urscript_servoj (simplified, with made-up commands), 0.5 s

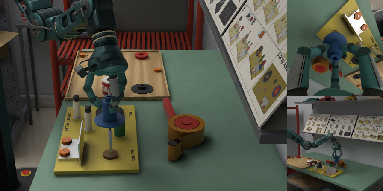R joints 28 48 72 -12 -82 -163, 588 -296 174, 0 1 -100, -68 74 0, 32, tips 0 -24 152, 20 12 152, -22 12 152. Torso joints 673. Base. Camera 1012 -1202 688, -31 84 -44, 94 35 1
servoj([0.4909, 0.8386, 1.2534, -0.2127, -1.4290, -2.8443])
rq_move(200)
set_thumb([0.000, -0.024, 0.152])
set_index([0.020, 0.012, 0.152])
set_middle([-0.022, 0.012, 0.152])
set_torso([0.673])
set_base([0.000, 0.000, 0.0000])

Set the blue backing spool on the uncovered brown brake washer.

servoj([0.4915, 0.8107, 1.2211, -0.2155, -1.3681, -2.8320])
rq_move(225)
set_thumb([0.000, -0.010, 0.146])
set_index([0.001, 0.001, 0.142])
set_middle([-0.002, 0.001, 0.142])
set_base([0.000, 0.000, 0.0001])
